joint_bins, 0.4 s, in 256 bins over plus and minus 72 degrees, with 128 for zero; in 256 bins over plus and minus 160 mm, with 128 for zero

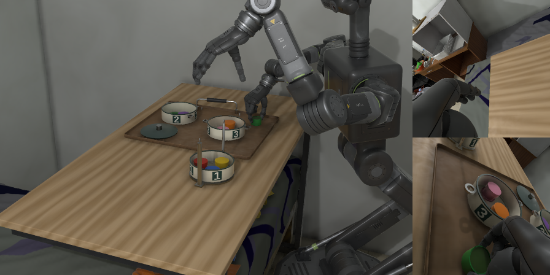R joints 106 114 -116 136 80 -44 -8, 293 -360 30, 0 0 -100, 87 50 0, 23, tips 15 20 124, 15 71 125, 6 44 70, -10 40 63, -21 39 56. L joints 108 43 -42 83 65 -115 26, 524 317 424, 0 0 -100, -100 0 0, 96, tips 15 12 123, 21 -106 124, 4 -106 125, -13 -107 122, -28 -104 102. Torso joints 213. Base. Camera 672 1602 832, -8 -91 -41, -100 9 1

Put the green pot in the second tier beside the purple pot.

131 112 140 112 143 120 126 20 128 129 128 128 128 128 128 128 125 128 128 126 128 128 126 128 128 128 128 128 128 128 255 128 128 128 128 128 128 128 128 128 128 128 128 128 128 128 128 128 128 128
